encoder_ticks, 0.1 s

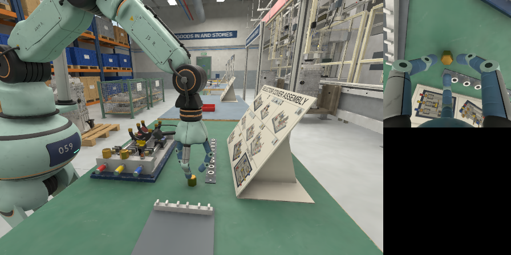R joints 9 51 80 1 44 -92, 576 -99 852, -1 -1 -100, 14 99 -1, 40, tips 0 -28 146, 24 13 146, -25 14 146. Torso joints 305. Base. Camera 646 -556 1120, -14 95 -29, 99 14 -2
2154,2629,2954,2055,2548,1003,40,0,-28,146,24,13,146,-25,14,146,305,0,0,2048

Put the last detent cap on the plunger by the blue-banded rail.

2154,2651,2950,2058,2527,1006,42,0,-29,146,25,14,146,-26,15,146,305,0,0,2048
